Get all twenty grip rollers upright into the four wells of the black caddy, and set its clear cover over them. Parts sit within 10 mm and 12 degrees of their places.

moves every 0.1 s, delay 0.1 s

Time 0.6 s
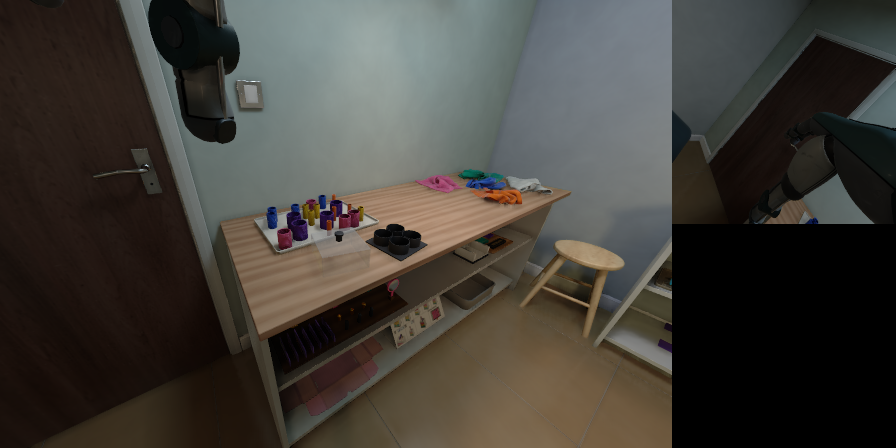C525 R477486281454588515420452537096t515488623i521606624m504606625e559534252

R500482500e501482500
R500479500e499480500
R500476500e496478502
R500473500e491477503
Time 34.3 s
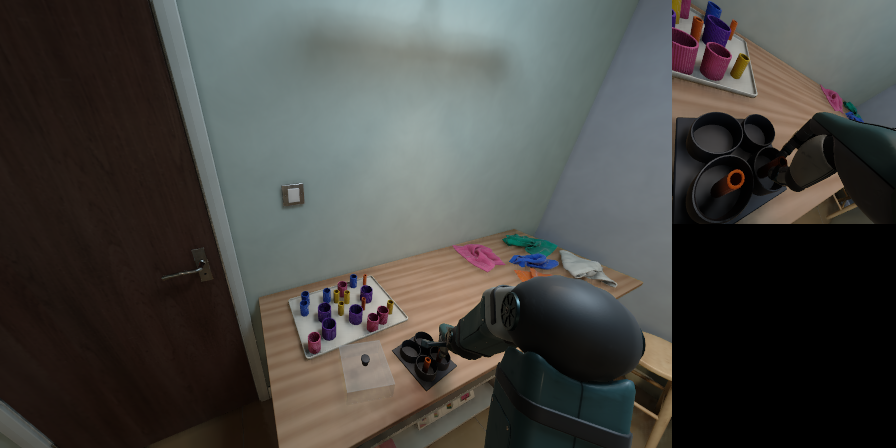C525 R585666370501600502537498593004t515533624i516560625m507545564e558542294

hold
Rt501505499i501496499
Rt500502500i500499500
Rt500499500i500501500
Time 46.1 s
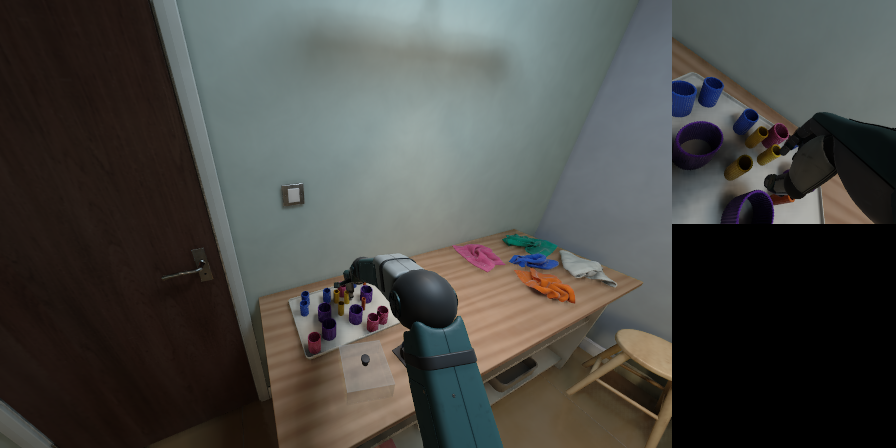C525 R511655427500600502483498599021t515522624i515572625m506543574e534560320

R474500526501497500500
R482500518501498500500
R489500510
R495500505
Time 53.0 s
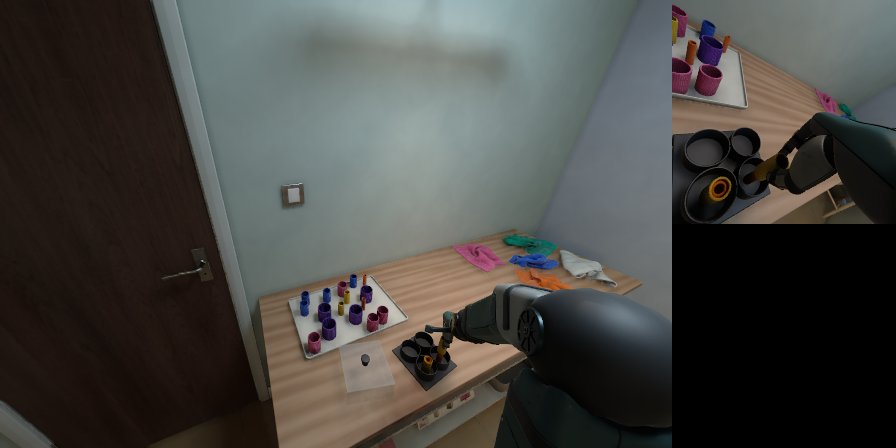C525 R585654370501600501538499593011t516529624i515564625m506545564e554538285

R500527500
R500520500
R501513500
R500506500
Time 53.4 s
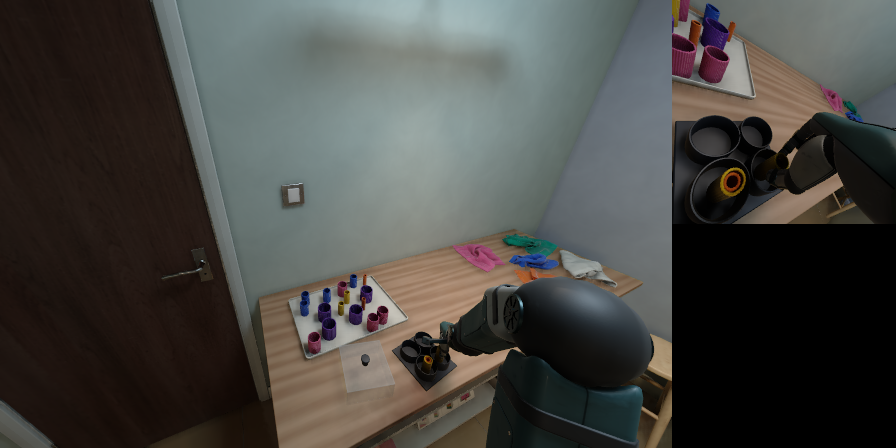C525 R585664371501600501538499593011t516529624i515564625m506545564e558542293

hold
hold
hold
Rt500504499i500497499
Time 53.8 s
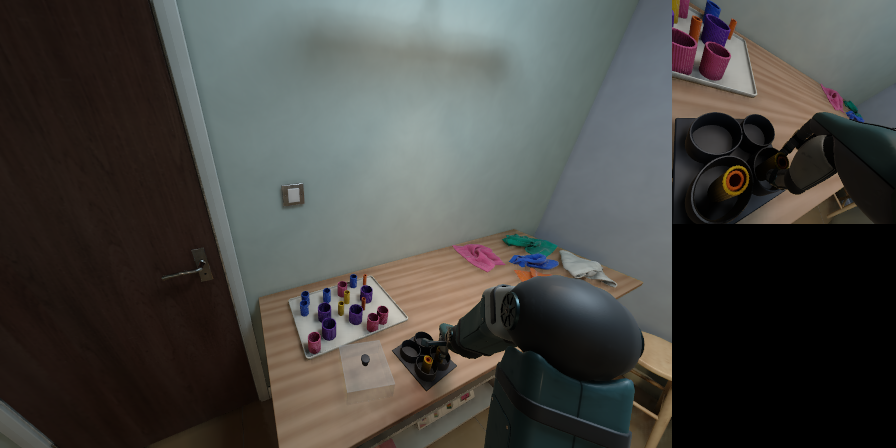C525 R585666371501600501538499593011t516529624i515564625m506545564e558542294

Rt500499500i500499500
Rt500498500i500502500
Rt500496500i500504500
Rt500494500i500506500m500500502
Rm500498504
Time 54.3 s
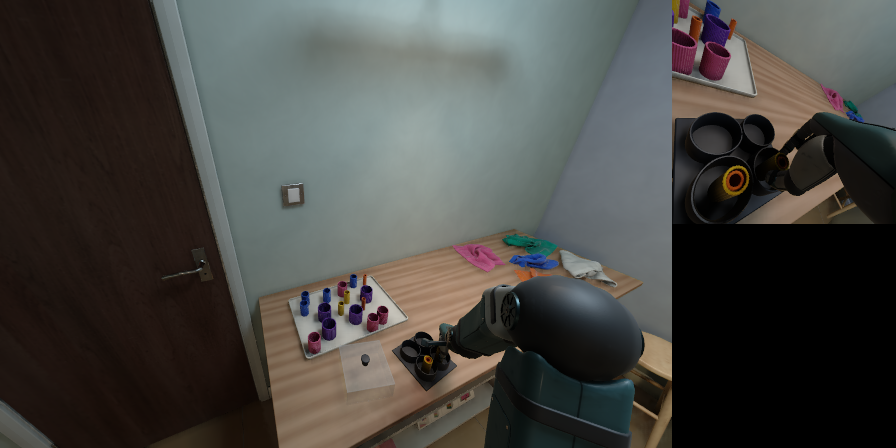C525 R585666371501600501538499593015t516526624i515567625m506545564e558542294

Rt500497500m500500506
Rm500500506
R500496500m500500506
R500488500m500500502
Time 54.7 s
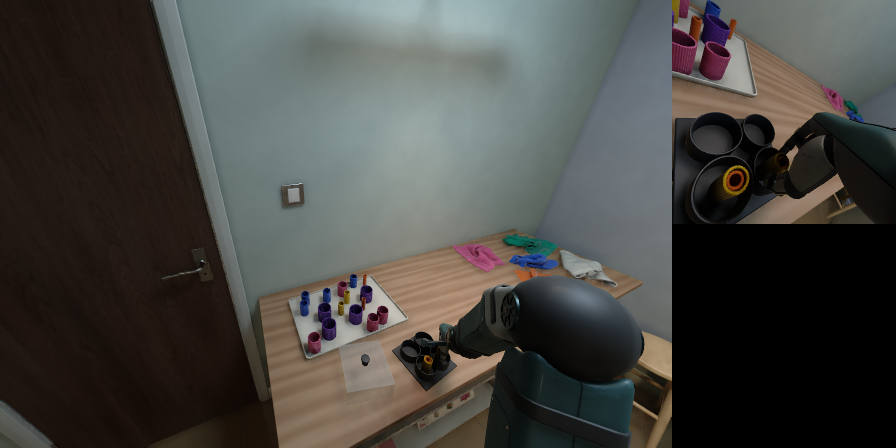C525 R585666371501600501538499593021t516522624i515572625m506544571e558542294

R495480504500498500500m500500502
R485474511500496500500
R473476519500493500500
R463486527500490500500
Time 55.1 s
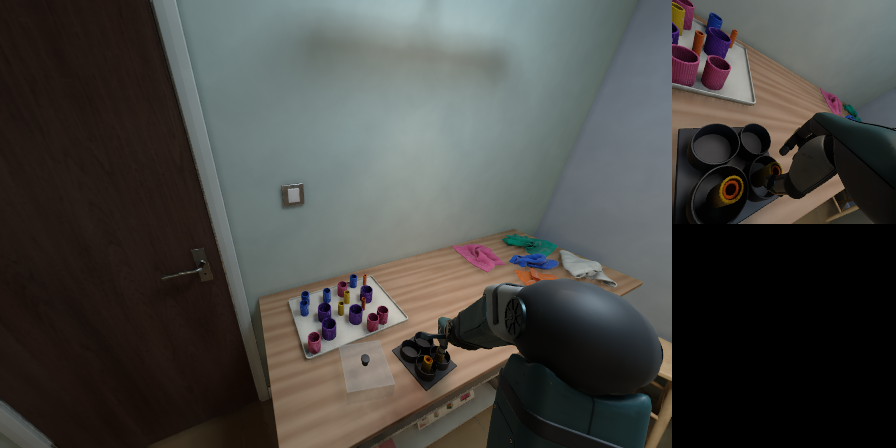C525 R581657374501600501534498594021t516522624i515572626m506544573e554539289

R457495531500489500500
R454499532500489500500
R454500531500489500500
R454500531500489500500
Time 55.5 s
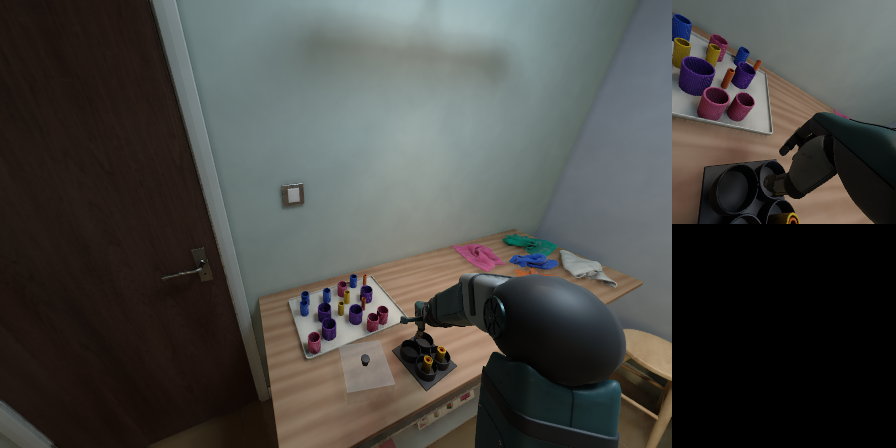C525 R564655386501600501518499598021t516522624i515572626m506544574e550542295

R453500532501490500500
R453500532501491501500
R454500531500491501500
R454500531500491500500
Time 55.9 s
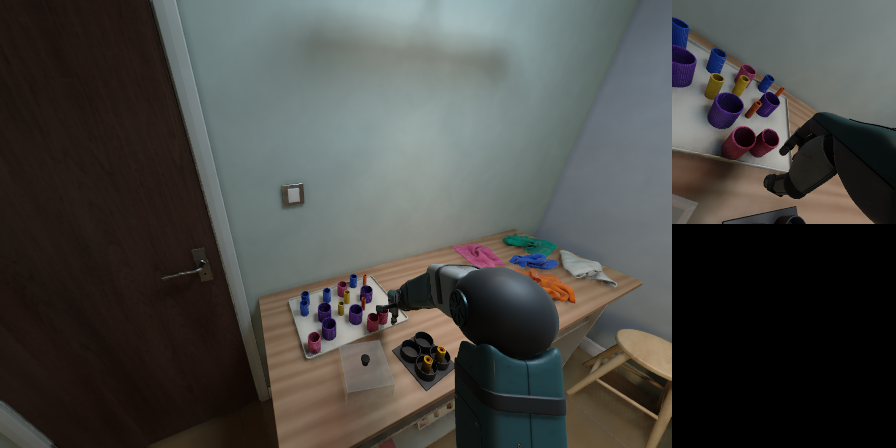C525 R547655399500600501505499600021t516522624i515572626m506544574e546545302

R454500531501492500500
R455500531501492501500
R455500531501493501500
R454500531501493500500
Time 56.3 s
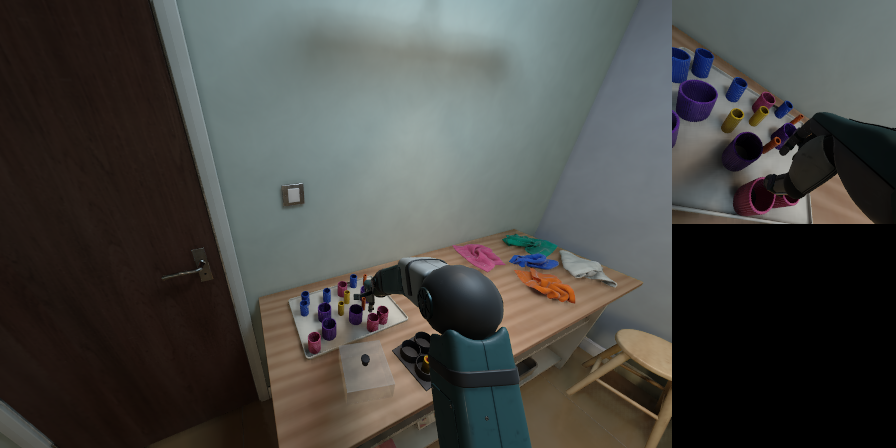C525 R529655412500600501492499600021t516522624i515572626m506544574e540551311

R455500531501493500500
R455500531501494500500
R456500530501494501500
R456500529500494500500
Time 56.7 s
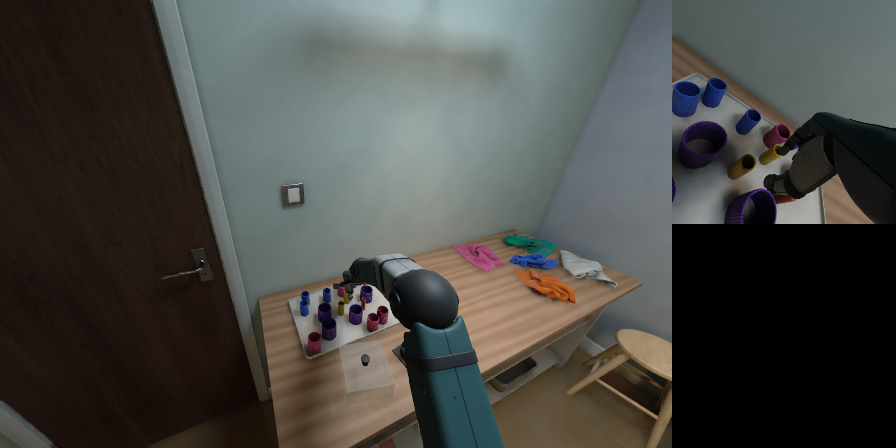C525 R510655425500600502482498598021t516522624i515572626m506544574e533561320

R461500526500495500500
R468500522501496501500
R477499515
R487499509501499500500
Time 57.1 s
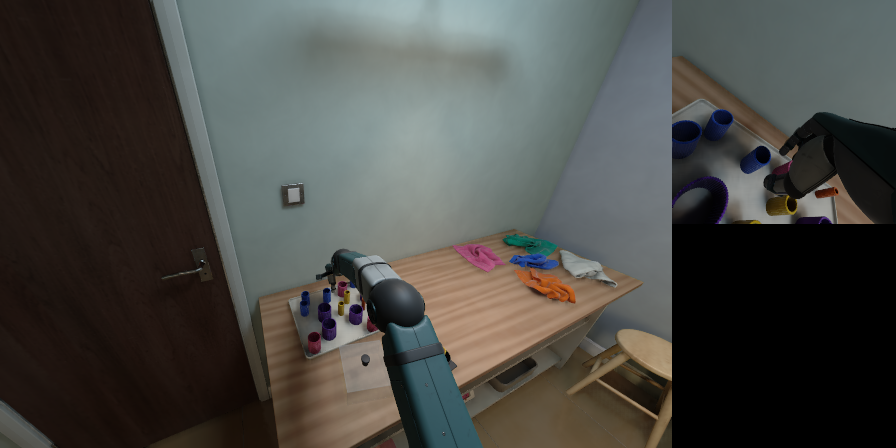C525 R493655438500600501475499597021t516522624i515572626m506544574e525575329

R494500504501499500500
hold
hold
hold
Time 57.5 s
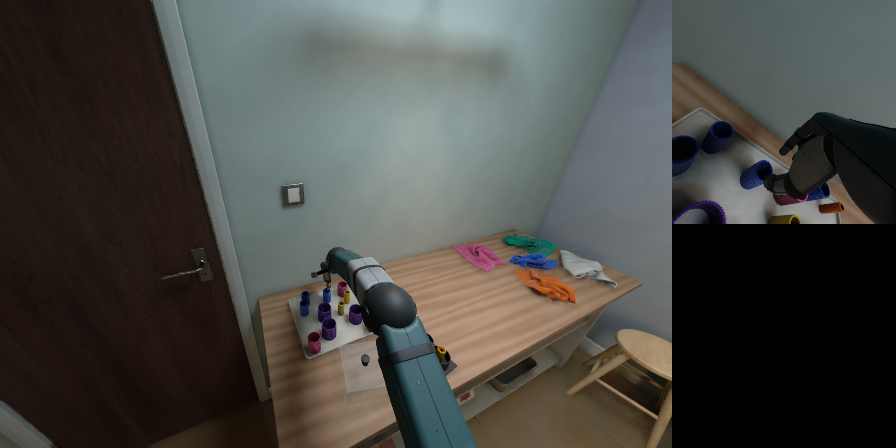C525 R490655439500600502473498596021t516522624i515572626m506544574e524576330

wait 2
R500504500t500496500i500504500
R500510500
R500514500
R500516500
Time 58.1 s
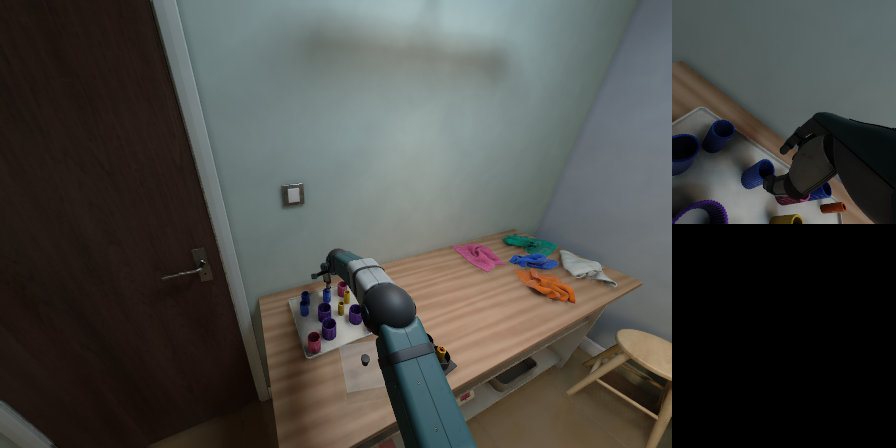C525 R490657439499600502473498596025t516519624i515575626m506544574e524577330

R500517500
R500517500
R500514500
R500510500
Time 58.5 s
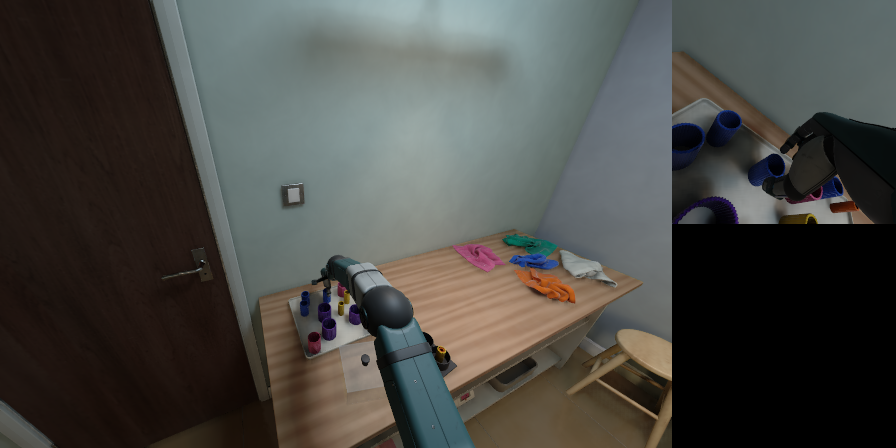C525 R490664439499600502473498596027t515518624i515576626m506544574e523580332

hold
hold
hold
hold
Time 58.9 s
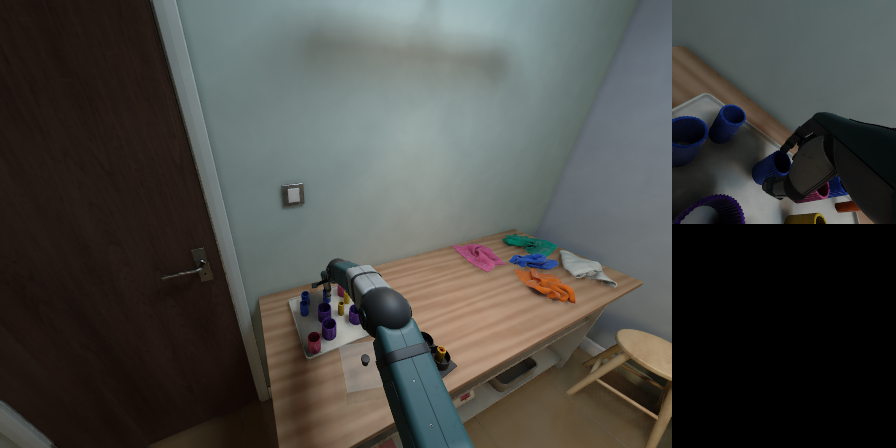C525 R490666439499600502473498596027t515518624i515576626m506544574e523581332

Rt500506500i500495500
hold
Rt500506500i500494500
Rt500505500i500494500
Ri500494500
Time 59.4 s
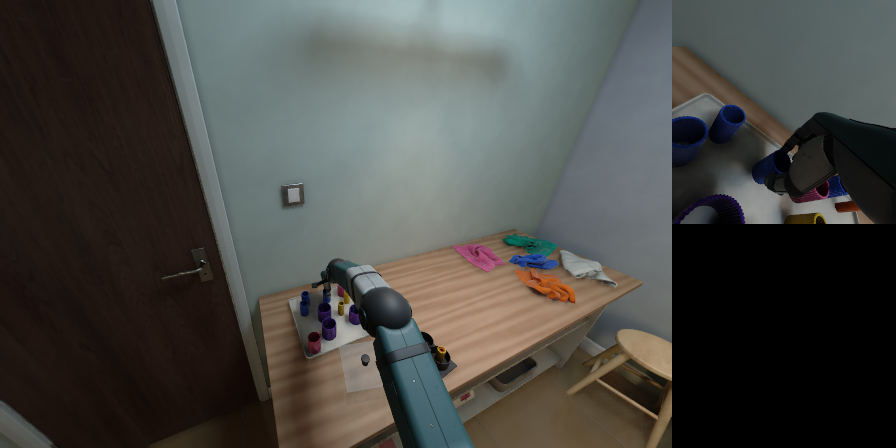C525 R490666439499600502473498596019t516524624i515570626m506544574e523581332

Rt499502499i500497499
Rt500506498i501494498m500500499
Rt500510497i501490497m500500497
R500499500t501511498
